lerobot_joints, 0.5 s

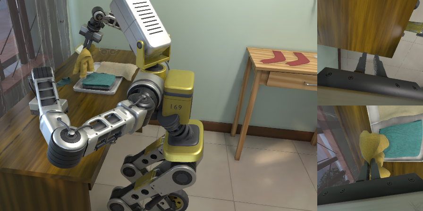R joints 104 72 -77 101 -92 94 -63, 473 -379 964, 41 0 -91, -91 -2 -41, 6. L joints 106 68 -85 123 107 -103 -32, 342 267 898, -1 0 -100, -100 -1 1, 20. Torso joints 243. Base. Camera -110 984 1484, 10 -85 -51, -99 -15 5
{"right_j1.pos": 104.4, "right_j2.pos": 71.5, "right_j3.pos": -77.1, "right_j4.pos": 100.6, "right_j5.pos": -92.4, "right_j6.pos": 94.5, "right_j7.pos": -62.7, "right_grip.pos": 6, "left_j1.pos": 106.3, "left_j2.pos": 68.0, "left_j3.pos": -85.3, "left_j4.pos": 122.5, "left_j5.pos": 106.7, "left_j6.pos": -103.3, "left_j7.pos": -32.5, "left_grip.pos": 18, "t1.pos": 243.3, "forward.pos": 0.0, "left.pos": 0.0, "turn_left.pos": 0.0}

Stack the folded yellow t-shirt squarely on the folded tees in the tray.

{"right_j1.pos": 101.7, "right_j2.pos": 76.5, "right_j3.pos": -77.3, "right_j4.pos": 107.0, "right_j5.pos": -94.1, "right_j6.pos": 88.8, "right_j7.pos": -60.7, "right_grip.pos": 4, "left_j1.pos": 106.3, "left_j2.pos": 68.0, "left_j3.pos": -85.3, "left_j4.pos": 122.5, "left_j5.pos": 106.6, "left_j6.pos": -103.3, "left_j7.pos": -32.5, "left_grip.pos": 18, "t1.pos": 243.3, "forward.pos": -0.2, "left.pos": 0.0, "turn_left.pos": 0.0}
